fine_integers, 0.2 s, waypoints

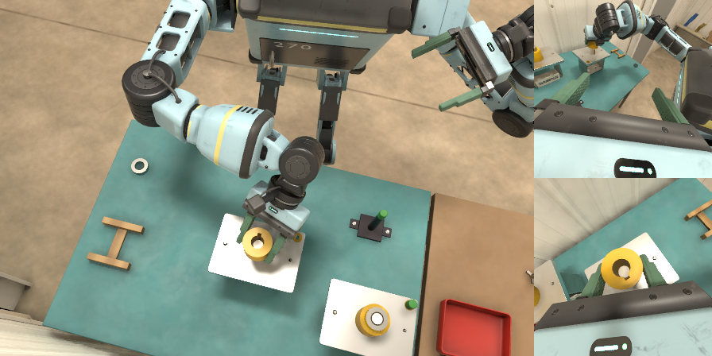R 621 -85 201, 58 -31 -75, -48 -88 -1, 58. L 304 212 366, 37 -86 -35, -90 -43 8, 110. Base. Camera 831 -74 1036, -39 -1 -92, -10 99 4
62065,-8505,20138,27068,-6969,10159,5752,30428,21182,36556,18471,-10998,12076,11000,0,0,0

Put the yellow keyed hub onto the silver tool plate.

62115,-8591,19559,26961,-6944,10365,4750,30463,21158,36551,18472,-10998,12072,11000,-10,-6,-3
